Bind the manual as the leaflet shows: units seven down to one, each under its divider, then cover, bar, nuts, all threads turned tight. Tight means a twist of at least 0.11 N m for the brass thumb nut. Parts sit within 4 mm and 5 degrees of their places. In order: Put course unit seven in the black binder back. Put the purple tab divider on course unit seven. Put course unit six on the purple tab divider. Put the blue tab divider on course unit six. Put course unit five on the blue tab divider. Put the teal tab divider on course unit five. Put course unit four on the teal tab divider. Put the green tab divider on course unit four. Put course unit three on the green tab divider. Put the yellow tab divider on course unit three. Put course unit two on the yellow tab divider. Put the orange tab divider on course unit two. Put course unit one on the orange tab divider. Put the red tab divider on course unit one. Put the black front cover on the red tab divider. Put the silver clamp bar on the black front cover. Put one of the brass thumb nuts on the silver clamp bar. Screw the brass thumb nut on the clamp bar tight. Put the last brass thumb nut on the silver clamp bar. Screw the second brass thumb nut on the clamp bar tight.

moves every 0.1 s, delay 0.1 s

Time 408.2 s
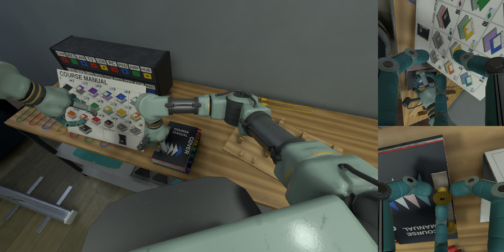C553 R468646337500600500439500579029t500477632i520511632m481512633e539584330 L408602343526589537455477586040t500528647i524486646m476486646e362554258 E487552

R501499499500425500500e497513493
R501499499500424501500
R501498499500424501500
R502499499500425500500
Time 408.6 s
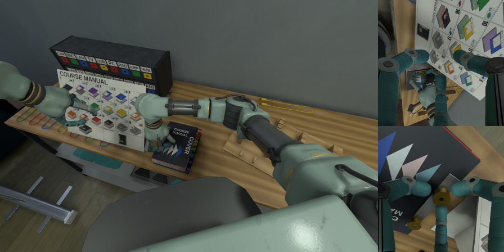C553 R468646337500600499400500509031t500476632i520512633m480512633e538587328 L408602343526589537455477586040t500528647i524486646m476486646e362554258 E487552

R501499499500425500500e496511494
R501499499500425500500
R501499499500425500500
R501498499500425500500
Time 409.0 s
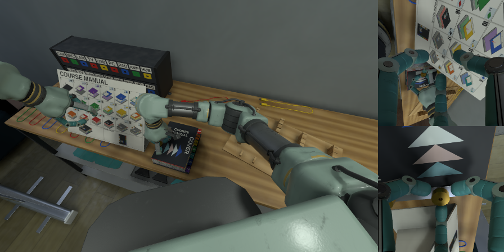C553 R468646337500600499426500433031t500476632i520512633m480512633e538590327 L408602343526589537455477586040t500528647i524486646m476486646e362554258 E487552

R501498499500425500500e496512492
R501499499500424501500
R501499499500424501500
R502499499500425501500
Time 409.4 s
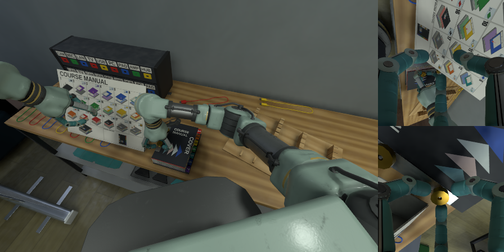C553 R468646337501600499498499400031t500476632i520512633m480512633e537594325 L408602343526589537455477586040t500528647i524486646m476486646e362554258 E487552

R502498499501425500500e496510493
R501498499501425500500
R501499499501431500500
R501498500500452500500
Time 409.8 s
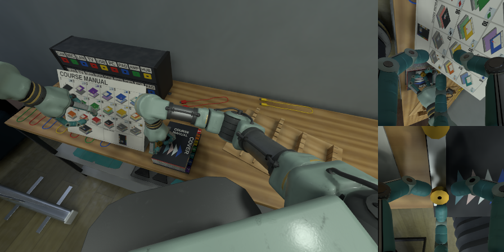C553 R468646337501600500572500431031t500476632i520512633m480512633e536597323 L408602343526589537455477586040t500528647i524486646m476486646e362554258 E487552

hold
hold
R501499499
hold
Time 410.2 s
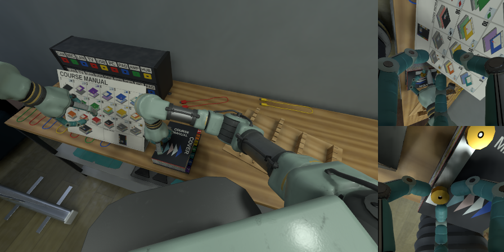C553 R468646337501600500594499466031t500476632i520512633m480512633e536598322 L408602343526589537455477586040t500528647i524486646m476486646e362555258 E487552

Rt500502500i498499500m502498499
Rt500505500i496498500m505497499
R501499499500500501500i496498500
Rt500504500i496498500m504497500
R501499499t500499500i499499499m501499500
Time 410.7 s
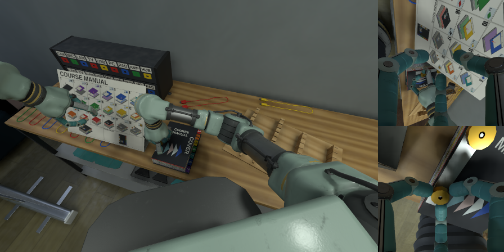C553 R468646337501600500594499466024t500480632i518510633m483510632e536598322 L408602343526589537455477586040t500528647i524486646m476486646e362554258 E487552

Rt500504497i492495495m507496495
R501499499t500510493i486492489m514492489
R501499499500516501500t500511493i485491488m515491488
R500498499500538501500i487493490m513493490e499498501
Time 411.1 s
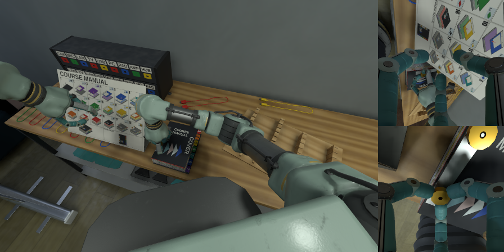C553 R468646337500600500594500467019t500481631i515508631m485508631e536599322 L408602343526589537455477586040t500528647i524486646m476486646e362554258 E487552

R501498499500558500500t500508495i488493492m511493492
R501498499500569500500t500508496i489494493m511494493
R501498499500573500500t500508495i487493491m512493491e499491506
R501498499500574500500t500510494i486492490m513492490
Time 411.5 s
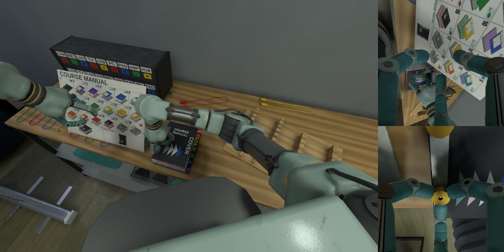C553 R468646337500600500559500419018t500482631i515508631m486508631e536597322 L408602343526589537455477586040t500528647i524486646m476486646e362555258 E487552

R501498499500574500500m514492489
R502497499500575500500m513492490e499491505
R502497499500575500500i487492491m513493491
R502498499500575500500t500509494
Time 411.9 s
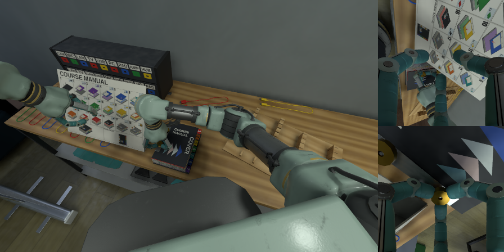C553 R468646337500600501482501402018t500482631i514508631m486508631e537594324 L408602343526589537455477586040t500528647i524486646m476486646e362554258 E487552

R502498499500574500500
R502498499500574500500t500509495i489493492m512493492e499491505
R502498499500574500500t500508495
R502498498500575500500
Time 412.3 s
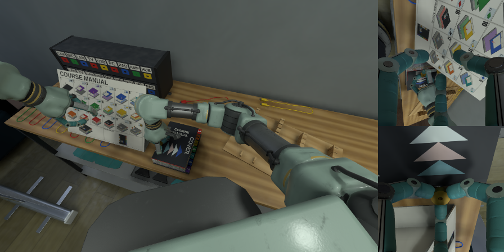C553 R468646337501600500416501445018t500482631i514508631m485508631e538591326 L409602343526589537455477586040t500528647i524486646m476486646e362554258 E487552

R502498498500575500500m512494492
R502498498500575500500e500491504
R502498498500574500500
R502498497500574500500i490493493m511494492
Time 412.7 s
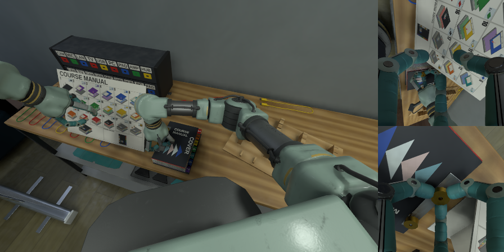C553 R468646337501600500401501514018t500482631i514508631m486508631e538587328 L409602343526589537455477586040t500528647i524486646m476486646e362554258 E487552

R502498497500574500500e500492503
R502498497500574501500
R501498497500574501500t500507496m511493492
R501498497500574500500
